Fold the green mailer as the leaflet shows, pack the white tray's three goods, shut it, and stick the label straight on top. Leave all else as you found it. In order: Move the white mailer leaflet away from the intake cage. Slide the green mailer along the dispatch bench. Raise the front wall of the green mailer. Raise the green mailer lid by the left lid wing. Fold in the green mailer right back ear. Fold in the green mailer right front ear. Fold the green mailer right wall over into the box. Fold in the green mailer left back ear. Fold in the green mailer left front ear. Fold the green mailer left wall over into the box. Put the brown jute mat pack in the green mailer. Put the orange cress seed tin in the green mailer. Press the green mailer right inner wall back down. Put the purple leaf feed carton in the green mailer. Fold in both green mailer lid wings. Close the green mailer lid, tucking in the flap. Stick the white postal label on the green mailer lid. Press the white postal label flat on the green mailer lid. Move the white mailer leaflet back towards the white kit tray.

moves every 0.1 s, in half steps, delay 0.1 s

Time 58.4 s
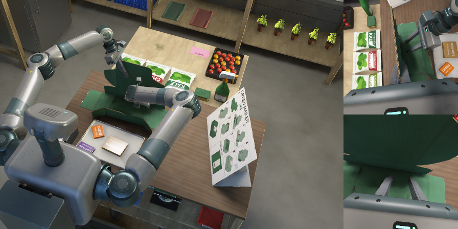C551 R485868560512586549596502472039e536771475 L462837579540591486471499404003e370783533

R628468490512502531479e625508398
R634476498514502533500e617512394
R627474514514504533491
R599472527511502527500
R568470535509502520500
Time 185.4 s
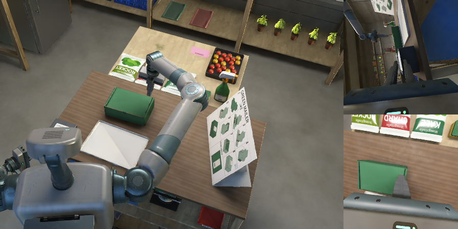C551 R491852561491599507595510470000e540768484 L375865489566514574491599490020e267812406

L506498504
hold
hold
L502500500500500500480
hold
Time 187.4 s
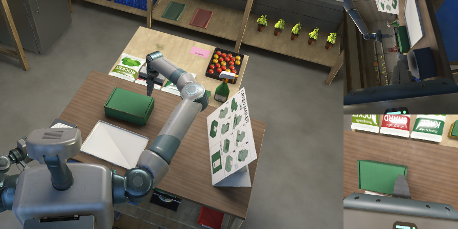C551 R491852561491599507595510470000e540768484 L386849494566513574491599490000e270809419

L648482585e607524689
L648488587500498502500e621522678
L646490587e632518664
L646494589e635514648
L645496591500498500500e641512633
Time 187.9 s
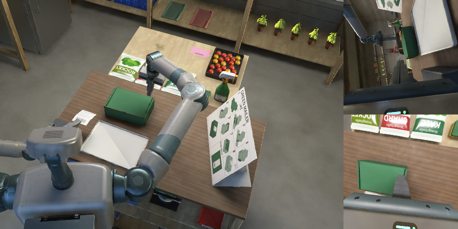C551 R492852561491599507595510470000e540768484 L415846511565514575491599490000e293813452

L645500593e644510619
L643504595e645508605
L643506597500498500500
L639508597
L637510597e647510567
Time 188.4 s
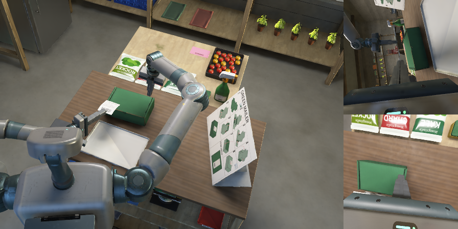C551 R492852561491599507595510470000e540768484 L443847530565514575491599490000e321815473

L629512594500498500500e641508555
L608510579
L581510560
L550506538
L525504521
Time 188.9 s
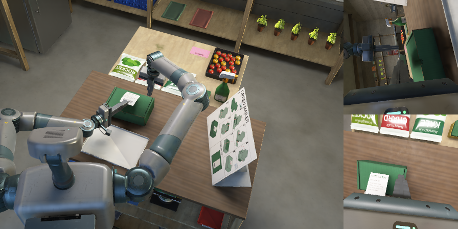C551 R492852561491599507595511470000e540768484 L466850546564514576491599490000e343817480

hold
hold
L500498500
hold
hold
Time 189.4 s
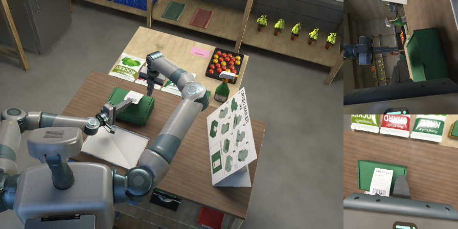C551 R492852561491599507595510470000e540768484 L468850548564514576491599490000e345817481

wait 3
L496496498
hold
hold
L496496496
hold
hold
L498498498
hold
L498508498
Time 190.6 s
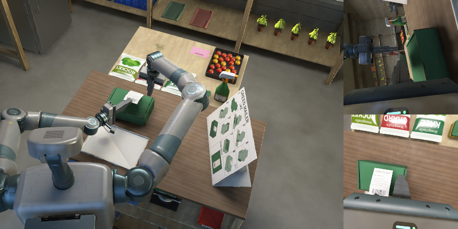C551 R492852561491599507595510470000e540768484 L468850548564514576491599490000e344817481

L498524498
R480504503 L498540496
R449518515 L498550494e507538488
R417532524 L498550492
R397542531 L496544490
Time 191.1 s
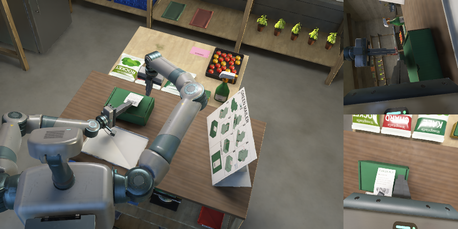C551 R486854563491599507595511470000e535769486 L468857547564514576491599490000e345822479

R405552527 L496534492
R431560517 L498520492
R460556508e455536520
R482538503
hold
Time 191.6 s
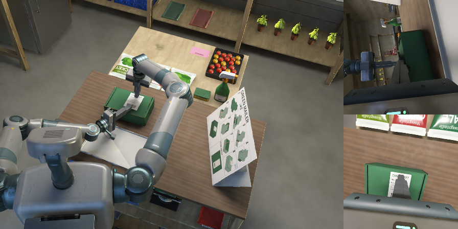C551 R474864567491599506595510470000e524775492 L467862547564514576491599490000e345826477

hold
hold
L498498500500500500500
L498498500
hold
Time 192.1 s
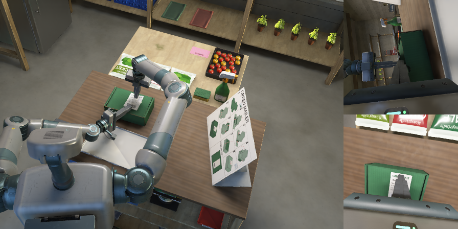C551 R474864567492599506595510470000e523775492 L468862547564514576491599490000e346826477

R496508498
L498498500500500500510
L498498500500500500509
hold
hold
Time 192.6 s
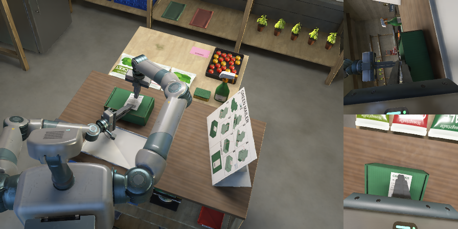C551 R474864567492599507595510470000e523776492 L467862547564514576491599490008e346826477

L496500498
L485496483
L468490463
L455482444
L447474437
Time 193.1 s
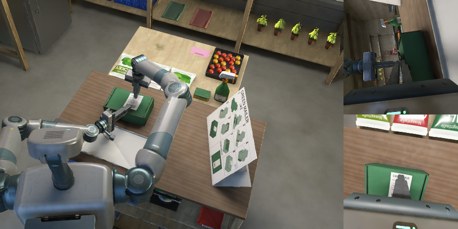C551 R473864567491599506595510470000e523775493 L464861543563514576491599489008e341826476

R500498498 L451468438e441480489
R498486496 L453468440
R493480476 L464474454
R484478451 L476482469
R483488445
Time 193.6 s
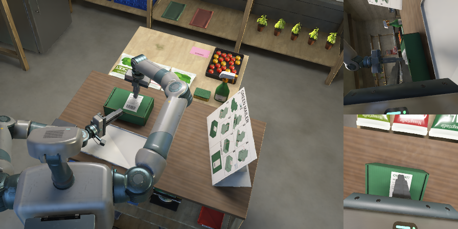C551 R472863565491599507595510470000e525774492 L456856533563514576491599489008e332823474

R488506459
R495518480
R498522494
R498516496
hold
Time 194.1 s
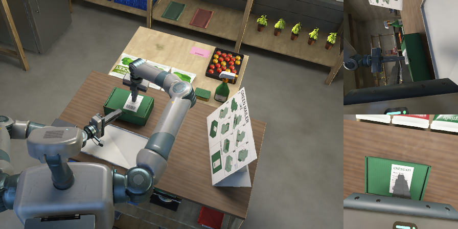C551 R471865560491599507595510470000e528774491 L455855532564514576491599490008e331823474

R498498496
R498488494
R493482474e506486496
R483478449e514474491
R483490447
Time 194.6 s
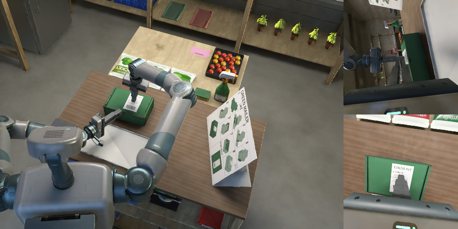C551 R470863558491599507595510470000e529772490 L455856533564514576491599489008e331823474

R488506461
R495518480
R498522492
R498516496
hold
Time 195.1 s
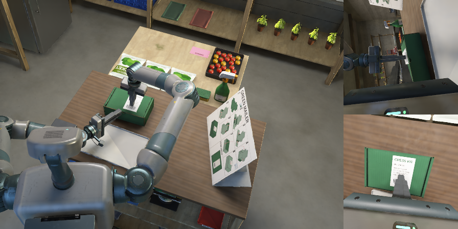C551 R469865553491599507595510470000e531771489 L455855532564514576491599490008e331823474

R498498496
R498488494
R493482474
R483478449
R483488447
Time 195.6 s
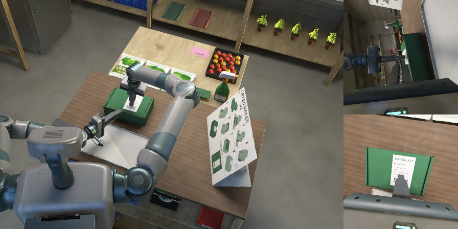C551 R468863550491599507595510470000e532770488 L455856533564514576491599489008e331823474

R488506461
R493518480
R498522492
R498516496
hold
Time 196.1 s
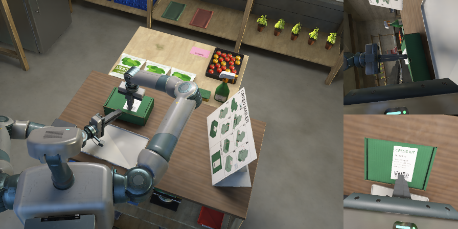C551 R466865546491599507595510470000e533770488 L455855532564514576491599490008e331823474

hold
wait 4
L502500500
hold
hold
hold
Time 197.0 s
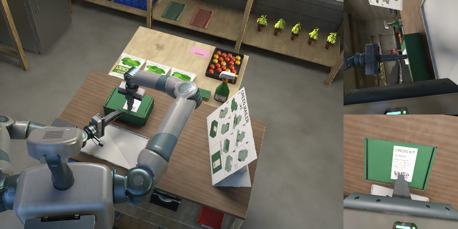C551 R466865546491599507595510470000e533770488 L456856532564514576491599490008e331823474

R500474498e498484498 L498468498
R504440498502500502510e506466492 L492440498500500500505
R522406503508498504507 L460420498500498500500
R546386508516496507507 L422420492500494500508e429438489
R577386514529492511500 L381434490500492500500e398446467
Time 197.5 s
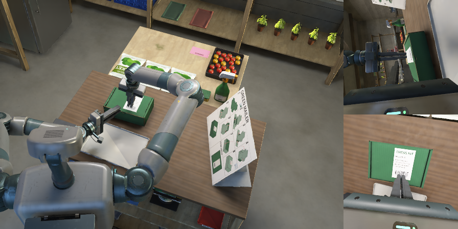C551 R469855547490599510595513471009e537764484 L451846533563514577491599489021e327816475

R599390521539490516512 L355452489500490500508e379454448
R613396527545488520500 L339466490500488500500e371462432
R622398528549488520508 L333472490502488500507e368468418
R624400528549488520500 L331474490502488500500e369468408
R624398528549488520508 L329476490500488500508e375470398
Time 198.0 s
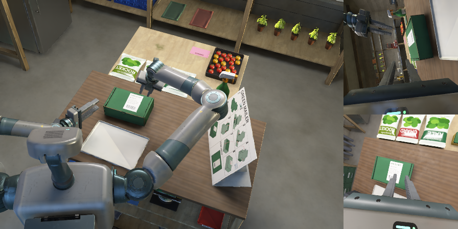C551 R490834551477590536594530484029e563762464 L421839531557514581492599489036e302808463

R624398528549488520500 L329474490500488500500e379466390
R626398528549488520508 L329476490500488500508e390466385
R626400528549488520500 L331476490500488500500e394466377
R626400528549488520507 L331476490500488500507e406466374
R622402528547488520500 L331474490502488500500e414468370
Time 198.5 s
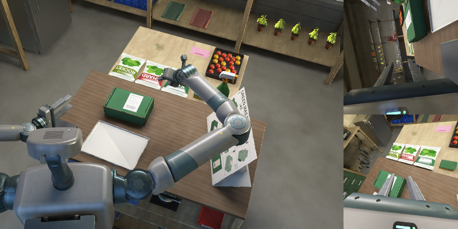C551 R514815557462570560589545504052e581770441 L389835530550514585492599488059e280801440

R615406526545490518503 L329474490502488498507e423470368
R597422521539492514500 L333476490500488498500
R573438516531494511500 L339478490500488500503
R547462510 L365482491
R524478505510498504500 L396486493500492500500
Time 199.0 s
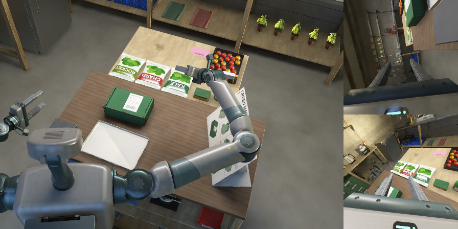C551 R533801561452550572584550521055e587776431 L357830529544514589494599488069e267795416

R510488502 L434492495
L462494498
L482496497
hold
hold
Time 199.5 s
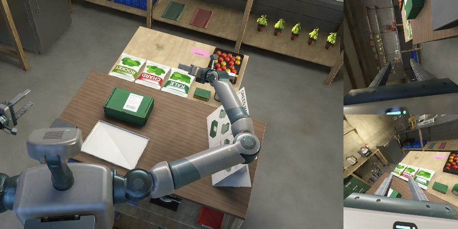C551 R534800562452549573584550522055e587777430 L349829529542514590494599487069e264795409

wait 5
R498496496
hold
hold
hold
B500499499
B499492492
B496478480
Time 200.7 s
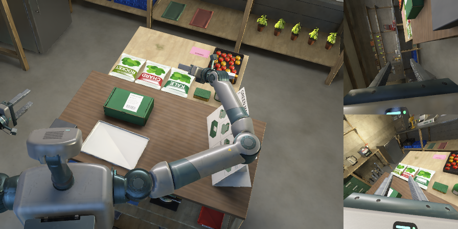C551 R534800561452549573584550522055e588777429 L349829529542514590494599487069e266795410

B493463467
B491451457
L516492497 B489444450
B488442448
B489446452
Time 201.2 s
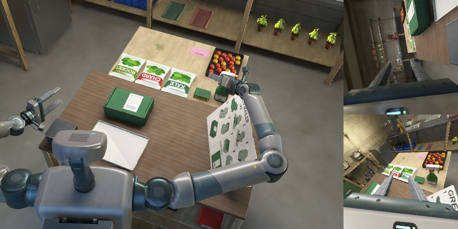C551 R585800541463549579586550509055e621777399 L397829536555514583492599488069e300795432

B492455459
B494468470
B497484483
R488496503
hold
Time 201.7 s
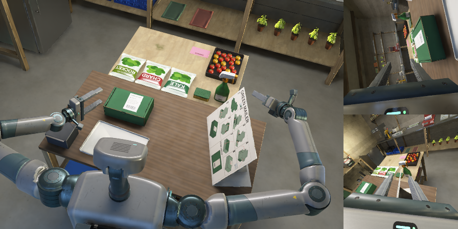C551 R621800520471548583586551500055e638777380 L434829536563514576491599489069e321795442

hold
hold
hold
hold
hold
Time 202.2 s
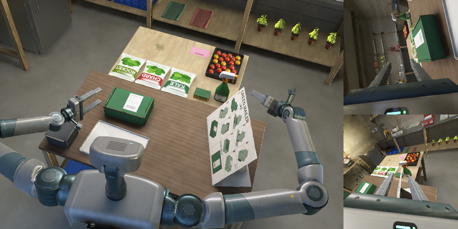C551 R620800521472549583586550500055e637777380 L433829536563514576491599489069e320795442

hold
hold
hold
hold
R498502490
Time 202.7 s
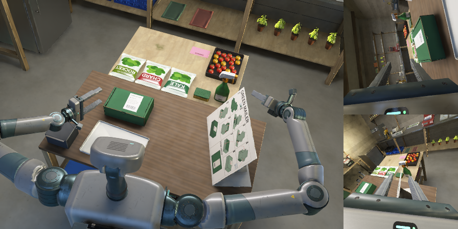C551 R620800521472549583587550500055e638777380 L432829536563514576491599489069e320795442

R490520450
R480540409
R477546391
R477540399
R483526431
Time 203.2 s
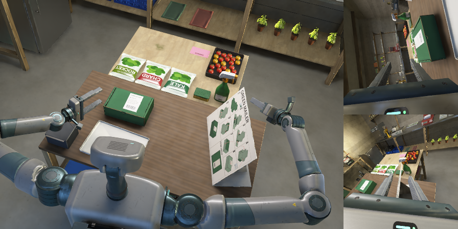C551 R617806509472549583587550500055e638782366 L432829536563514576491599489069e320795442

R488518461
hold
hold
hold
hold
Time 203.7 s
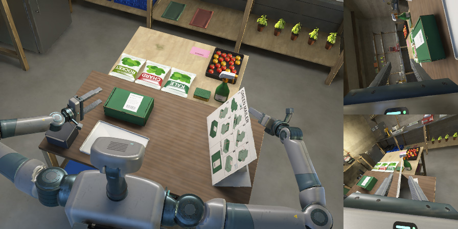C551 R615809503472549583587550500055e638784362 L432829537563514576491599489069e320795442

R498496496
hold
hold
hold
R486520497488494501500
R474542495478486499486
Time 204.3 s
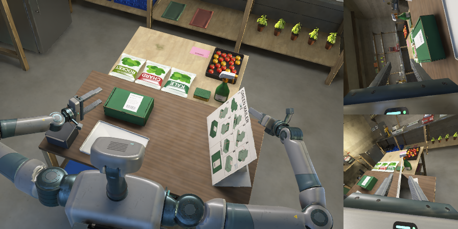C551 R615809502471549582586550500055e638784362 L432829536563514576491599489069e320795442

R462562494472484499500
R458570494474484499481
R458570494
R462562494
R474542495
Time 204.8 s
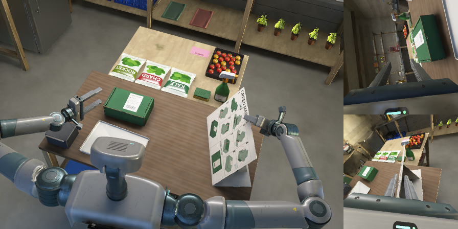C551 R608822502465561571587550500024e638783369 L432829537563514576491599489069e320795442

hold
hold
R496502498500500500475
hold
R498498498
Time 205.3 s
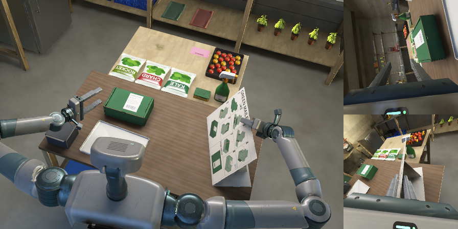C551 R606825502464561571586550500002e638783369 L432829536563514576491599489069e320795442

hold
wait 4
R498494500
hold
R498494500500500500500
hold
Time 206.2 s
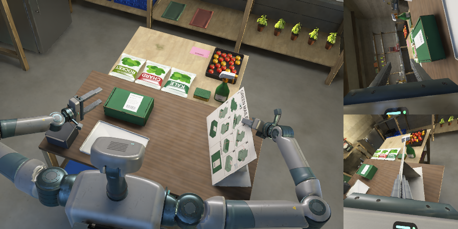C551 R606825502465561571587550500003e638783369 L432829536563514576491599489069e320795442

hold
hold
R484464503500492500500
R464438510500480502500
R431434525500462502500e493468570
R402452539502444502500
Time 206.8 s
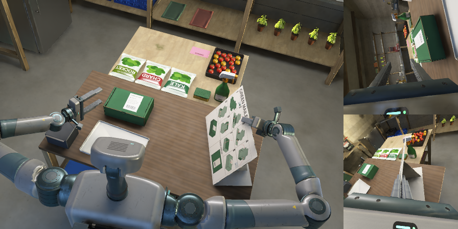C551 R603820503460562568587550505003e638781374 L433829536563514576491599489069e320795442

R382472548502434500500
R374482550502428500500
R370486548502426500500
R368486548502426502500
R368488546502426502500e432492675
